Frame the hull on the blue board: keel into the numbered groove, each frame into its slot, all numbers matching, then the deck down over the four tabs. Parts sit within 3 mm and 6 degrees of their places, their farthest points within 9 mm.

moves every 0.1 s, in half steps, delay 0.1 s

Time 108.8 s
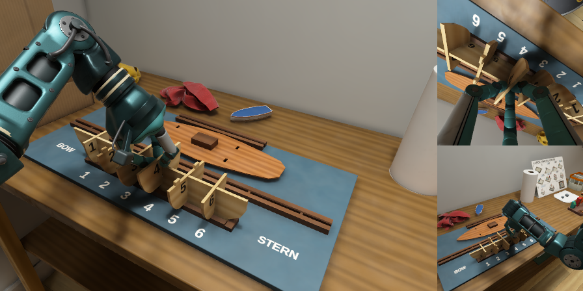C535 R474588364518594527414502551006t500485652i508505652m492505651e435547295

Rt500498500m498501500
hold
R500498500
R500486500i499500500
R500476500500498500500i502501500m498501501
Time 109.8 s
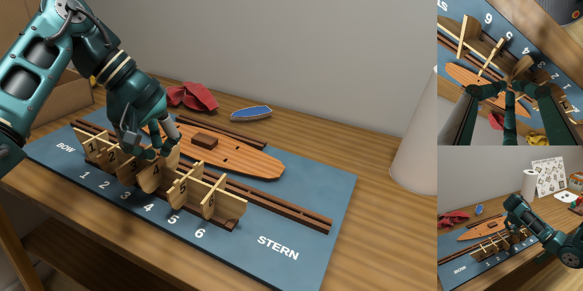C535 R475582364515596523407506536010t500485652i511506653m489506652e436547296

R504500500481454498500t500505500i496497500m504498500
R504500500482454500500t500506500i496497500m504498500
R504502498483454502500t500505500i495497500m504497500
R503500501484452504500t500505500m504498500
R504500500487452504500t500504498i494496497m506497497
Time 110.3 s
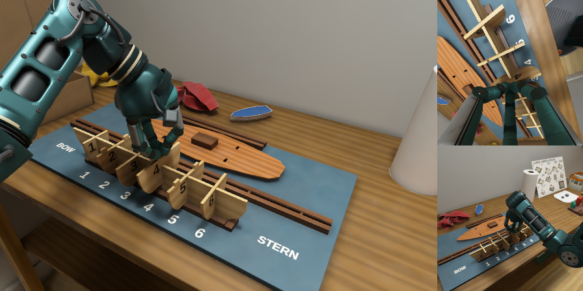C535 R475582364507599511401508491000t500492653i507504654m492504653e436547296

R504500500487454504500t500506497i493496496m507496496
R504502498487458504500
R503500501491466504500i493496496
R503500501496478504500
R500506500497490504500
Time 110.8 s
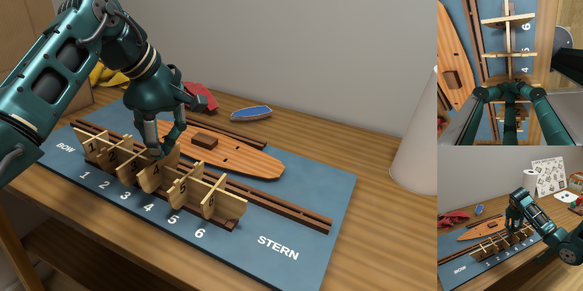C535 R476582364501600501411501454000t500492653i506504654m493504653e438547297

R499510498
R500514500
R500520500t500507497i491495495m508495496
R500524500t500510495i487493493m513493493
R500522500t500511495i486492492m514492492
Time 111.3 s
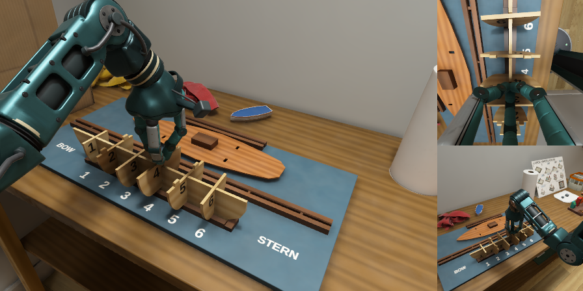C535 R476585364500600500413500451000t500492653i506504653m493504653e438547297

R499522498
R500520500t500511494i486492491
hold
R499518498498500501500
hold
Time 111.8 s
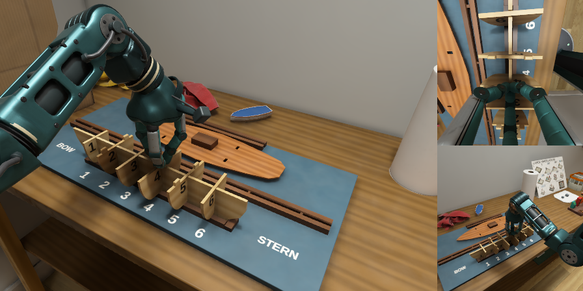C535 R476587364500600501413501451000t500493653i506503653m494504653e438547296

R499518498t500508496i490494494m510494494
Rt500504498i494497497m506497497
hold
R498520496m505497497
R499524498t500507496i491495495m509495495
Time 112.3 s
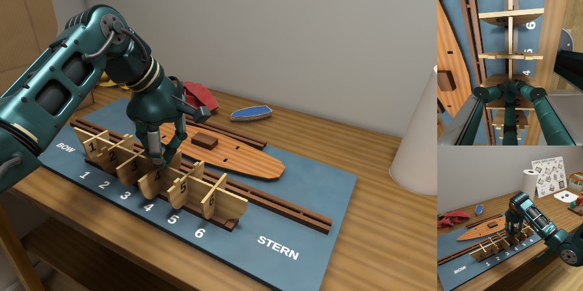C535 R476587364500600501413501451000t500492653i506503653m494504653e438547296

Rt500510494i487493492m513493492
hold
Rt500510495
Rt500511495i487492493
R498520496
R499508498498500501500
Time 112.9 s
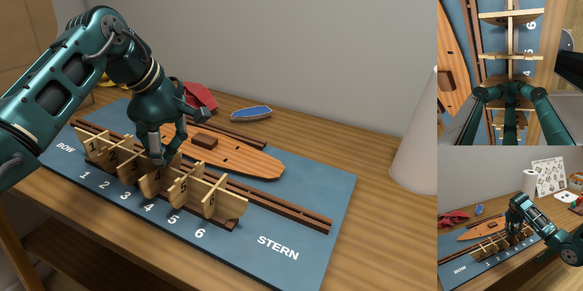C535 R476588364500600501413501451000t500493652i506503652m494503652e438547296

R500498500500500500500
R503494501
R503492501t500510495
R500490500t500506496i491495494m509495495
R500490500t500502498i497498497m504498498
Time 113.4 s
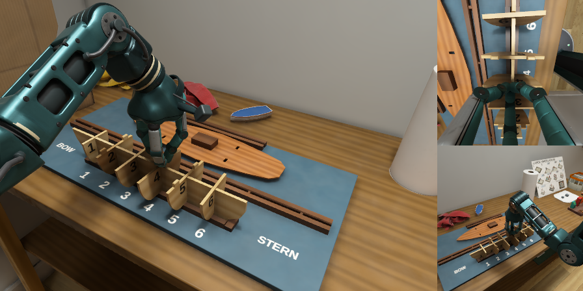C535 R477587365500600501413501451000t500493653i506503653m494504653e438547296

R501486506t500493499i506503499m495503499
R507484519t500488500i511506500m489506500
R517488547t500483500i515509500m485509500
R527496573t500482500i517510500m483510500
R535498592t500484500i515509500m485509500
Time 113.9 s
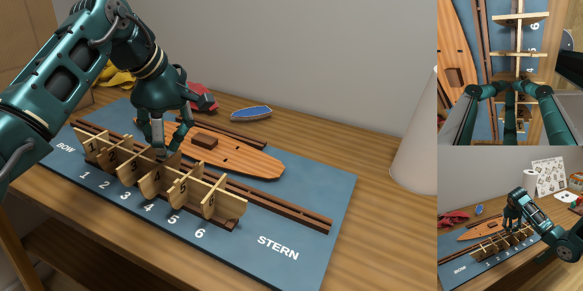C535 R478583369500600501413501451018t500481652i515508652m485508652e440546302

R536500600498500501500t500490500
R536500600
R535500599
R533502589
R527510576
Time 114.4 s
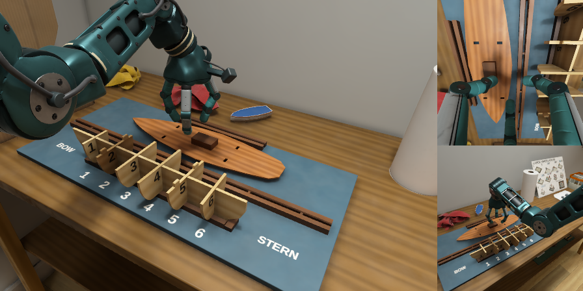C535 R488583396500600500413499451052t500466652i529517652m471517652e450535326

R517536547
R506560517
R501556502
R499538498
R499518498
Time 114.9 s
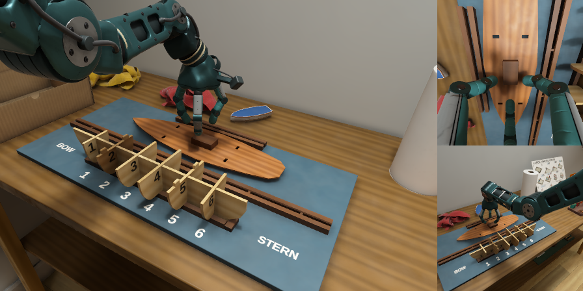C535 R492593407500600500413499451052t500466652i530517652m470517652e454526337

hold
R500502500
hold
hold
R500506500
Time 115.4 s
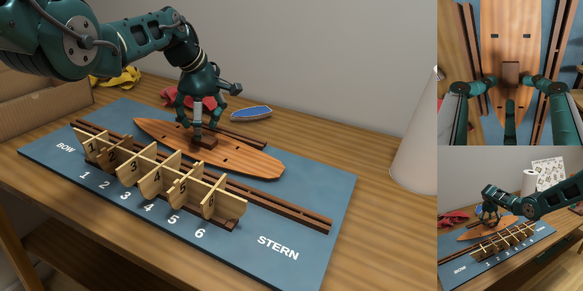C535 R492596407500600500413500451052t500466652i530517652m470517652e454526337

R499514498
R499522498
R500526500
R500524500
R500520500
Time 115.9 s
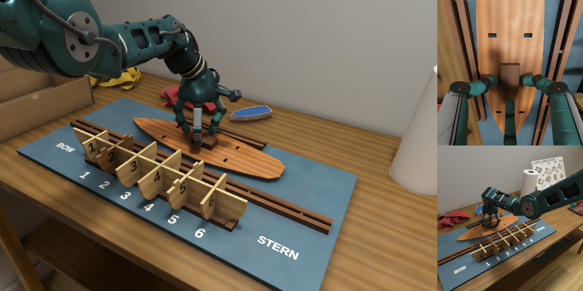C535 R492600407500600500413500451052t500466652i530517652m470517652e454524339

hold
hold
hold
Rt500506500i495497500m505497500
Rt500510500i491495500m509495500
